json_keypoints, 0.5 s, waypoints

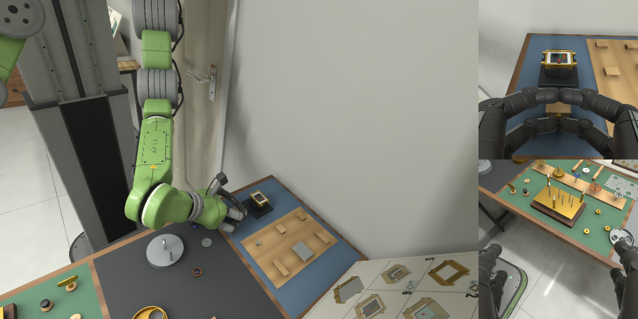R 255 -445 139, 61 28 -74, 46 -89 5, 126, tips 18 -74 147, 18 74 147, -18 74 147, -18 -74 147. L 490 166 34, 8 82 -57, 100 -9 0, 0, tips 18 7 130, 18 -6 130, -18 -7 131, -18 8 130. Base. Camera 769 -153 527, -54 58 -61, 66 74 12
{"right": {"points": [181.5, -479.1, 227.0, 221.5, -380.7, 135.0, 289.1, -510.1, 142.1], "thumb": [18.4, -73.8, 146.7], "index": [18.4, 73.6, 146.7], "middle": [-18.4, 73.6, 146.7], "ring": [-18.4, -73.7, 146.7]}, "left": {"points": [480.6, 68.3, 102.9, 499.7, 165.2, 34.1, 479.8, 167.1, 34.1], "thumb": [18.4, 7.1, 129.9], "index": [18.4, -6.2, 129.8], "middle": [-18.4, -7.5, 130.6], "ring": [-18.4, 7.6, 130.0]}, "base": [0.0, 0.0, 0.000]}

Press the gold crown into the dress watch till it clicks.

{"right": {"points": [181.1, -478.7, 227.4, 221.1, -380.4, 135.3, 288.7, -509.7, 142.5]}, "left": {"points": [479.5, 54.8, 105.6, 498.6, 151.8, 36.8, 478.7, 153.7, 36.8], "thumb": [18.4, 6.5, 130.5], "index": [18.4, -4.5, 128.9], "middle": [-18.4, -4.2, 128.8], "ring": [-18.4, 5.0, 128.6]}, "base": [0.3, -0.1, 0.000]}
